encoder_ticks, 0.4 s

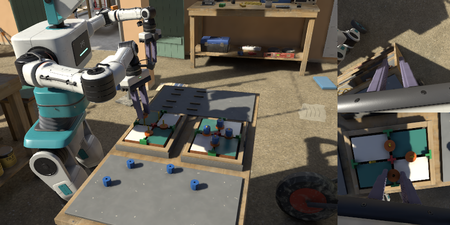R joints 91 34 -88 122 -96 96 118, 389 -124 94, 15 -9 -98, -52 -86 0, 33. L joints 103 82 -94 113 95 -97 -6, 377 411 126, 0 0 -100, 60 80 0, 29. Torso joints 368. Camera 556 -1146 659, -6 87 -48, 100 4 -4
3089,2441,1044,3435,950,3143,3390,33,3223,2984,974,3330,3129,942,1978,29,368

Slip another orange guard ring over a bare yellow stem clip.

3084,2443,1041,3435,943,3138,3383,23,3223,2984,974,3330,3129,942,1977,29,368
